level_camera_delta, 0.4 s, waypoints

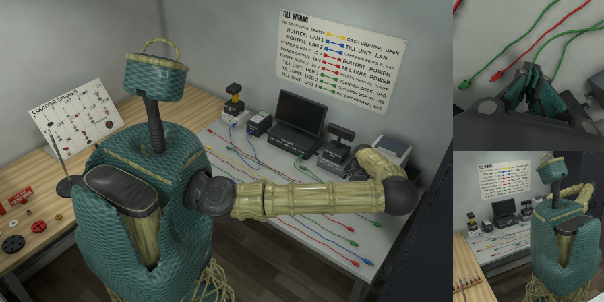R 537 1264 1169, 0 100 0, 7 0 100, 2. Base. Camera 1314, -2 65 76, 100 3 0

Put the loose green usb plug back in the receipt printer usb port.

R506515497500492500498 B500500500
